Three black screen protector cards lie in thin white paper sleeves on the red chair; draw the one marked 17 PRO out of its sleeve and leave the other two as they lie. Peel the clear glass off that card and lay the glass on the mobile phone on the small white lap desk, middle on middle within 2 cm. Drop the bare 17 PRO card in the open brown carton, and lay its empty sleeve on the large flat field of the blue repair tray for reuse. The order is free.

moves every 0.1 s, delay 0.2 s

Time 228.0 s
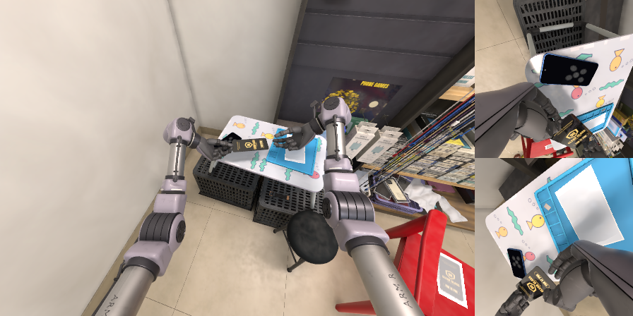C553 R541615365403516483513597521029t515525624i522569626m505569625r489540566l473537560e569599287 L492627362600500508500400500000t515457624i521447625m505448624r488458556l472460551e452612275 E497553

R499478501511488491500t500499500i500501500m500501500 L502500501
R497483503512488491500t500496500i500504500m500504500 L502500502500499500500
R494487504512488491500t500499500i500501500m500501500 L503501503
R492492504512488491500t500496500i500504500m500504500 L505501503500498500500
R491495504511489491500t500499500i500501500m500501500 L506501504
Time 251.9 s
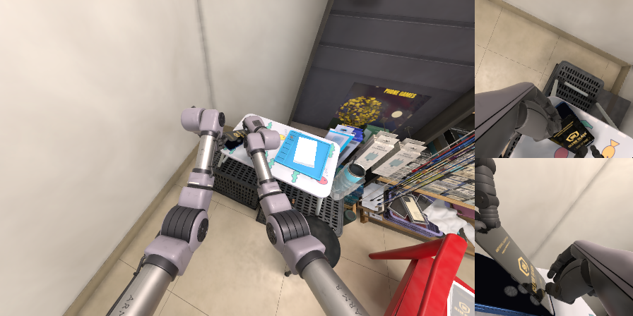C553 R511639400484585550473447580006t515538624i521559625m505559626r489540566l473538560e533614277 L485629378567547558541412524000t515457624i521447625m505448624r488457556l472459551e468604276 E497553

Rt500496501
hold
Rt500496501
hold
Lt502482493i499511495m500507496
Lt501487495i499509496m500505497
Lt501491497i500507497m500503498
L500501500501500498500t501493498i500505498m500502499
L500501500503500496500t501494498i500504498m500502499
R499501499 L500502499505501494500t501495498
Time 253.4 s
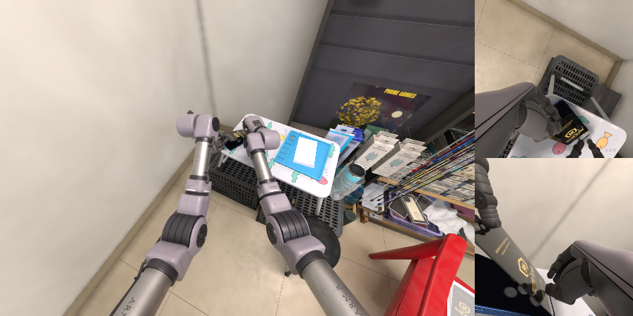C553 R511638400484585550473447580008t514536624i521559625m505559626r489540566l473538560e533614277 L485630378572533561531406514000t515459624i521446625m505447625r488457556l472460552e466613273 E497553

L500503500508501490500
L501503500508501490500r500500501
L501502501508501490500r500500501l500501501
L501502501508501490500i500502500r500500501
L501503500508501490500
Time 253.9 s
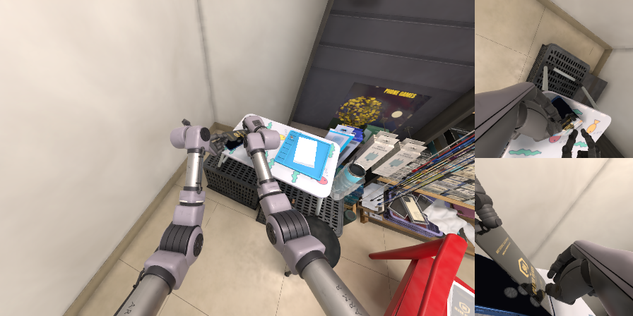C553 R511638400484585550473447580008t514536624i521559625m505559626r489540566l473538560e533614277 L485630378577511563514401501000t515460625i521447625m505447625r488458559l472461553e463621268 E497553

Rt502495501 L501503500507501491500
L501503500507501491500i500502499m500500499
L501502501506501492500
L501502501506501493500
L501501500505501494500
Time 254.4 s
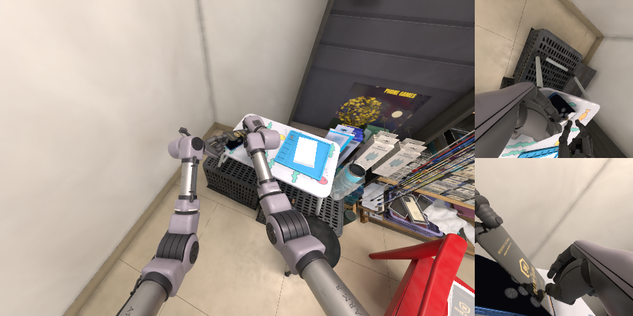C553 R511638400484585550473447580008t515536624i521559625m505559626r489540566l473538560e533614277 L486630378578491562498401488000t515460625i521446625m505446625r488458560l473462554e459627264 E497553

L501501500504501495500
L501501500503500496500
hold
hold
hold
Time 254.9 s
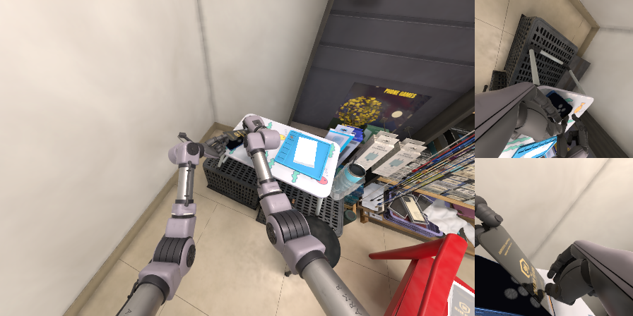C553 R511638400484585550473447580008t515536624i521559625m505559626r489540566l473538560e533614277 L486631378577479560489402481000t515461625i521446625m505446624r488458560l473462554e457629263 E497553

hold
Rt501494502 Lt501490497i500503499m500502500r500500501l500500501
Lt503481493i499508497m500507498
Lt504470486i499514494m500512494r500500499l500499499
Lt505466483i499516493m500514493r500499497l500499498
Li499515493
Lr500499498l500499498
Lr500499498l500499498
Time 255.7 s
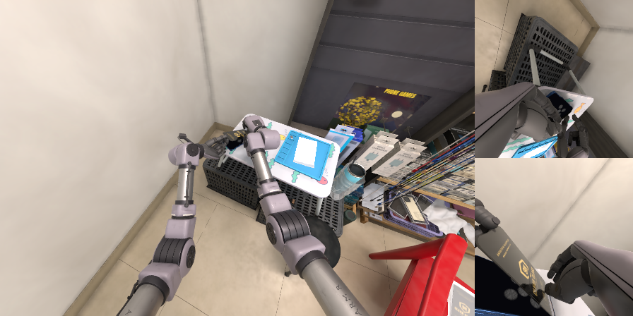C553 R511638400484585550473447580008t515536625i521559625m505559626r489540566l473538560e533614277 L486631378577480560489402481000t515460625i521447625m505446625r488458558l472461553e457629263 E497553

Rt500494501
hold
Rt500493501
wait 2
R501502500
R502503500
R503503501
R503504502
R504504503
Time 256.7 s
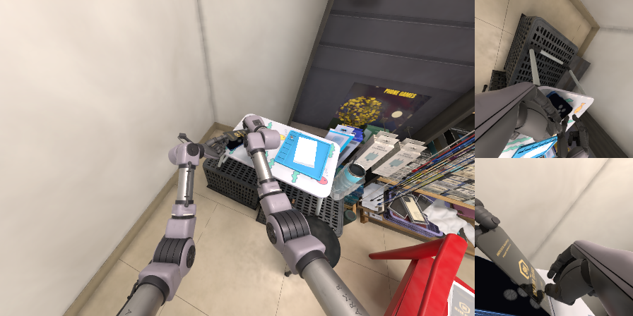C553 R511638400483585550473447580008t515535624i521559625m505559626r489540566l473538560e534613277 L486631378577480560489402482000t515460625i521447625m505446625r488457556l472460551e457628263 E497553

R504505502
R503504502
R502504501
hold
hold
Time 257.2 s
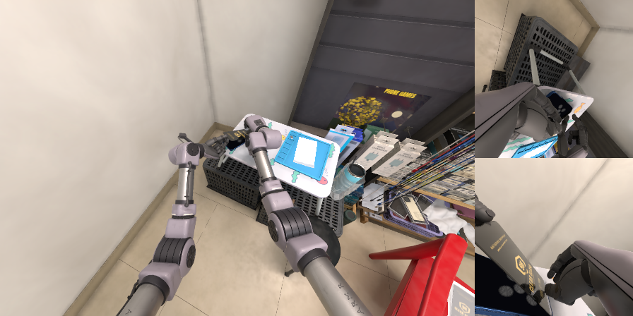C553 R513639402483585550473447580009t515535624i521559625m505559626r489540566l473538560e535612278 L486631378577480560489402482000t515460625i521447625m505446625r488457556l472460551e457628263 E497553

Rt499495502
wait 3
Rt500494501
hold
hold
R500503500t501494501
R501503500
R502503501
R502503501
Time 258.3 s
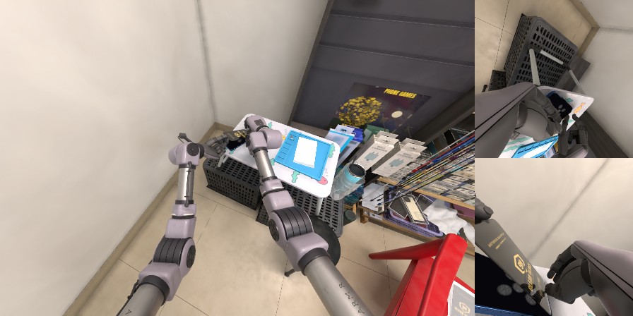C553 R514639402483585550473447580008t515536625i521559625m505559626r489540566l473538560e535612279 L486631378577480560489402482000t515460625i521447625m505446625r488457556l472460551e457628263 E497553

Rt500494501
R501503500 Lt505467483i499514494
L500499500
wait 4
R501503500
R501503501
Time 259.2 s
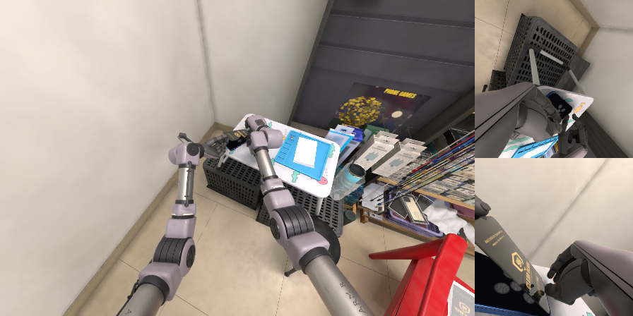C553 R514639403483585550473447580009t515535624i521559625m505559626r489540566l473538560e536611279 L486630378577480560489402482000t515460625i521447625m505446625r488457556l472460551e457628263 E497553

R502504501
R502504501t499495501
hold
R501502500
hold
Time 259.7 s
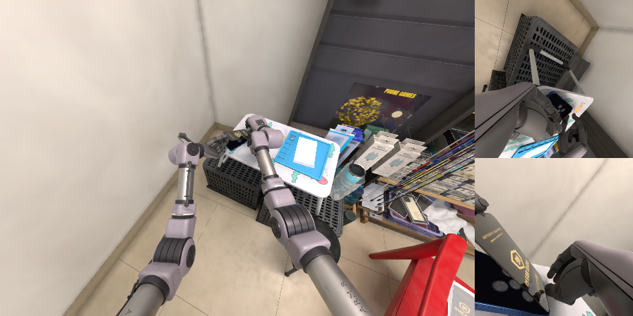C553 R515640403483585550473447580009t514535624i521559625m505559626r489540566l473538560e536610280 L486630378577480560489402482000t515460625i521447625m505446625r488457556l472460551e457628263 E497553

hold
hold
R500502500t501495501
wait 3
R499502499
R498502498t501496501
hold
R497502497
hold
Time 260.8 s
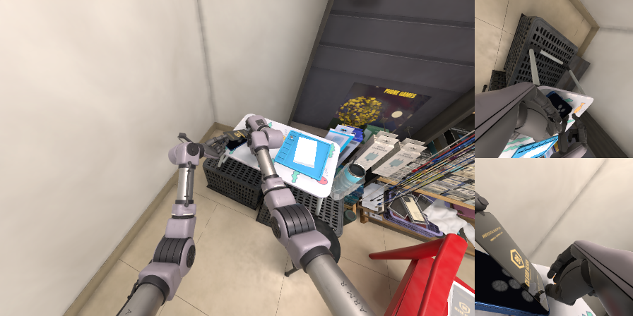C553 R515640403484585550473447580009t514535624i521559625m505559626r489540566l473538560e536611280 L486630378577480560489402482000t515460625i521447625m505446625r488457556l472460551e457628263 E497553

R497502497t502496501
Rt503496501
hold
hold
Rt504495501
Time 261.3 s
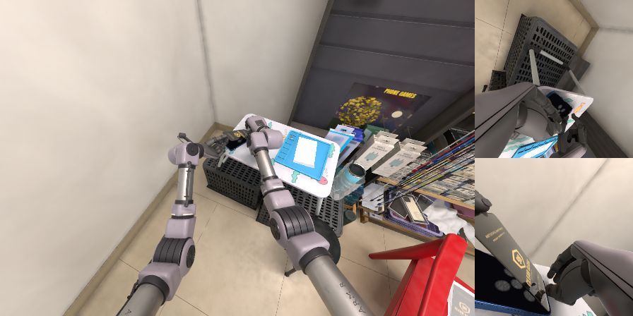C553 R514640403484585551472447580008t514536624i521559625m505559626r489540566l473538560e536611279 L485630378577480560489402482000t515460625i521447625m505446625r488457556l472460551e457628263 E497553

R498502499
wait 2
R497502498t504496502
hold
R496503497
R495503496
R495504496
R496504497t503493502
Rt503492502
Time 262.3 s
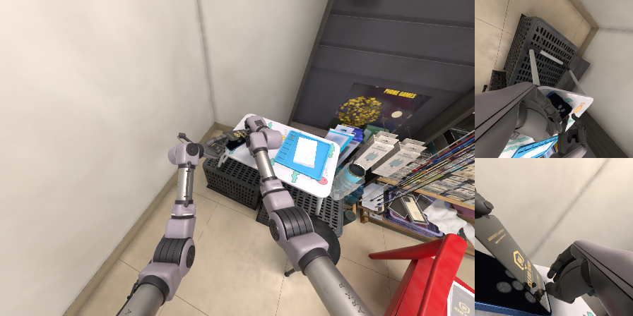C553 R514640402484585551473447580006t516538624i521559625m505559626r489540566l473538560e535612278 L485630378577480560489402482000t515460625i521447625m505446625r488457556l472460551e457629263 E497553

R497504498t503491502
Rt502490502
R497504498t502489502
hold
Rt502489502
Rt502489502
Rt501488502 Lt505466482i499513494
L502500500500500500500
L502499500497500504500
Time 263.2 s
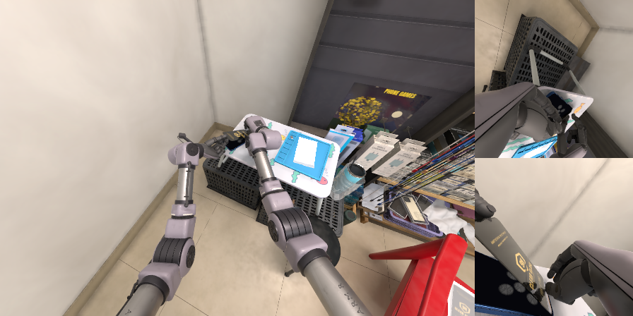C553 R513639402484585551473447580006t516537623i521559625m505559626r489540566l473538560e535613278 L485630378577480560489402482000t515460625i521447625m505446625r488457556l472460551e457629263 E497553

Rt501488503 L501498499494499508500
L501497499492499510500
L501496499491499511500
L501496499491499511500
L500496499491498511500
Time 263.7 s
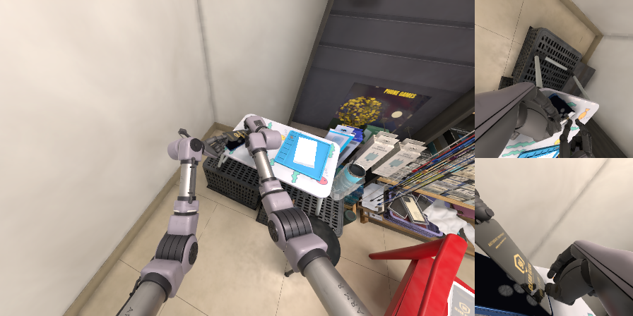C553 R513639402484585551473447580008t516536624i521559625m505559626r489540566l473538560e535613278 L485630378578498562503400492000t515458624i521447625m505446625r488457556l472460551e460625266 E497553

L500498499491499511500
R499505498 L501497499491499512500t505470484i499515493m500514492
Rt500490502 L500497499491499512500
L501497499491499512500
L500498499491498512500
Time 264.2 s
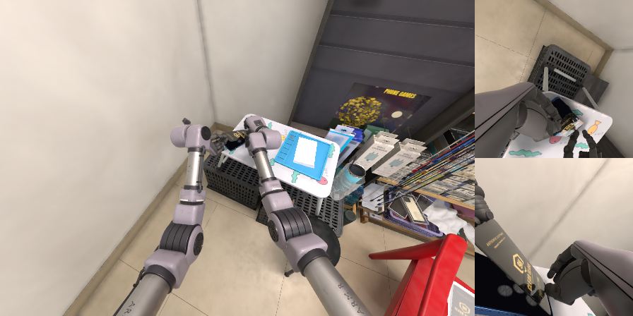C553 R513639402484585551473447580009t516535624i521559625m505559626r489540566l473538560e535612278 L485630378575523562523403508000t515457623i521446625m505447624r488457556l472460551e465616271 E497553

R498504498t499491502 L500498499491498511500
L500498499494499507500
hold
hold
L500501498
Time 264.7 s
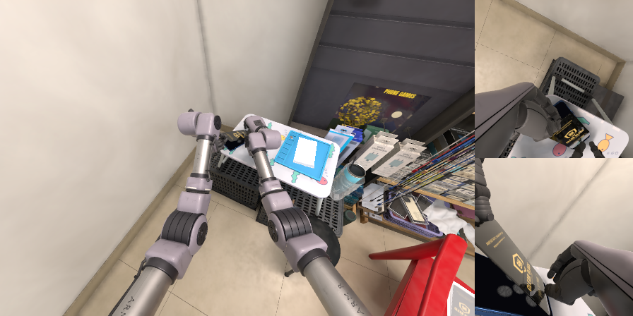C553 R513639402484585551473447580010t515534625i521559625m505559626r489540566l473538560e534612278 L485629378569540560536409519000t515456623i521446625m505447624r488457556l472460551e467608275 E497553

R501503499t500493502
R508497504t500493501
R516489509 L500498500
R521482506t500496501 L500487500
R521479498t500504499 L500475501
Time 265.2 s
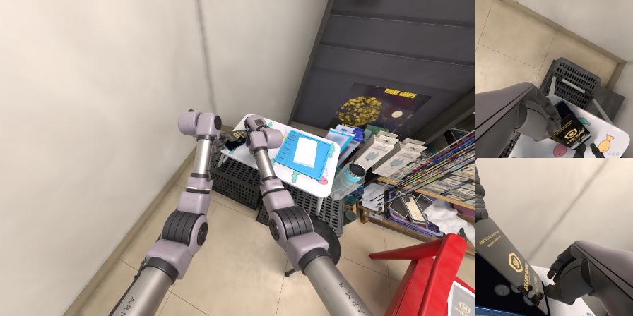C553 R516637403483585550473447580015t515529626i521559625m505559626r489540566l473538560e537610280 L485629378569540560536409519000t515456623i521446625m505447624r488457556l472460551e468608275 E497553

R519481487t500507499 L500470501
R517482479 L499472499500501501500
R512486474500497501500 L498479499502506503500
R505488472500494501500 L498486499505512506500t505472486i499516493
R497491471500491500500 L498491500506516508500
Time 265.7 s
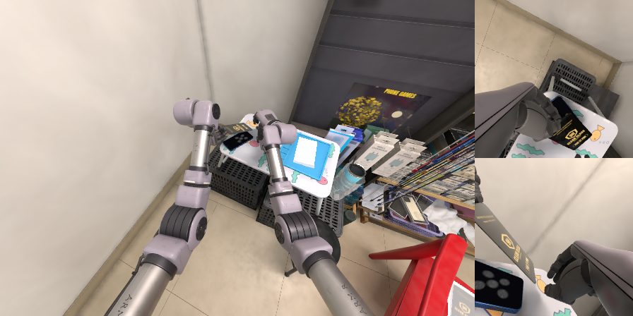C553 R525628397483585550472447580009t515534625i521559625m505559626r489540566l473538560e540619275 L485616378570541558538409517000t515456623i521446625m505447624r488457556l472460551e468602277 E497553

R491494470499489500500 L497493501507517509500
R488496468499488501500 L497494500507516509500
R488496470499488501500 L497496500507516509500
R492497480 L498495499507516509500
L498495500507516509500
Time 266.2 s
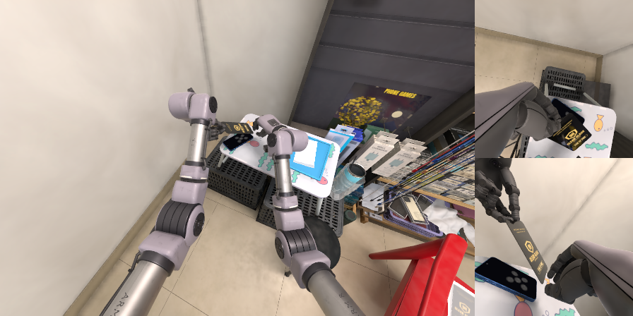C553 R521625381474585546458447574009t515535625i521559625m505559626r489540566l473538560e541628268 L484613377578547542554416494000t515456623i521446625m505447624r488457556l472460551e466600279 E497553

L498493501507516508500
R499500502500499500500 L498494501507516508500
L498495500507516509500
L498495499507516509500
R501500499 L498494499507516508500
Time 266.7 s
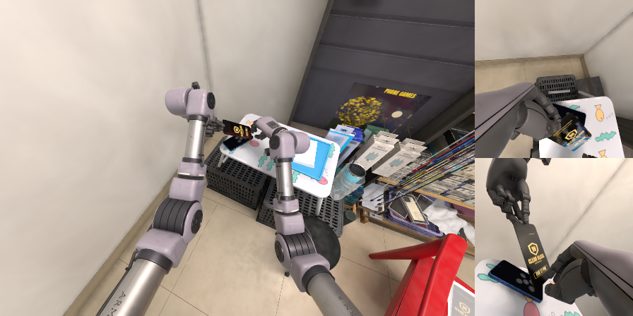C553 R520624379472585545456447573009t515535625i521559625m505559626r489540566l473538560e541629267 L483611376580555525560427468000t515456623i521446625m505447624r488457556l472460551e465598280 E497553

L498494500506516508500
L498494501506516509500i499517492
L498494500507516509500
L498495499507516509500
L499495499507516508500
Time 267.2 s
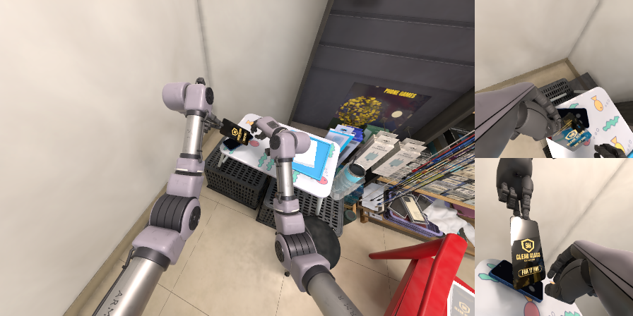C553 R520624379472585545456447573009t515535625i521559625m505559626r489540566l473538560e541629267 L482608376575565509557442443000t515456623i521446625m505447624r488457556l472460551e464595281 E497553

L499494500507516508500
L499494500507516508500
L499494500507516509500
L499495499506515509500
L499495499507516509500
